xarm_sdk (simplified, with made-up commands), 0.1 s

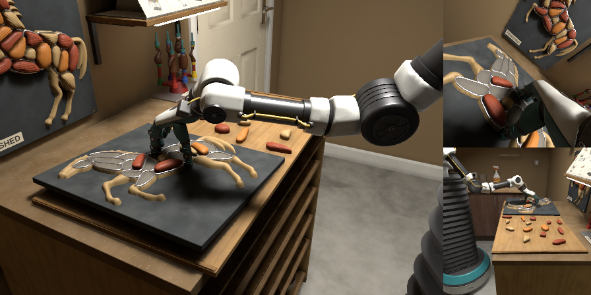R 575 -406 56, 8 -4 -100, 87 -48 9, 80, tips 18 -3 126, 18 93 127, 3 91 125, -12 92 122, -28 96 107. Base. Camera 471 340 471, -1 -88 -47, -100 2 -1
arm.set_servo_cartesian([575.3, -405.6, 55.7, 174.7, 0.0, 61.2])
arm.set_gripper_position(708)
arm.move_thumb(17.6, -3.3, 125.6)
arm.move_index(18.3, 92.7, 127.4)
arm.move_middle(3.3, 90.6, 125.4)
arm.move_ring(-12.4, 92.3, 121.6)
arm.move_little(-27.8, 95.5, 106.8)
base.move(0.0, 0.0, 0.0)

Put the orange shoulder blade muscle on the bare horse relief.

arm.set_servo_cartesian([578.6, -406.1, 53.1, 175.4, -0.2, 61.7])
arm.set_gripper_position(578)
arm.move_thumb(17.6, 2.1, 126.6)
arm.move_index(18.3, 91.2, 127.9)
arm.move_middle(3.2, 89.5, 125.4)
arm.move_ring(-12.4, 93.4, 121.6)
arm.move_little(-27.8, 95.5, 106.9)
base.move(-0.1, 0.1, 0.0)
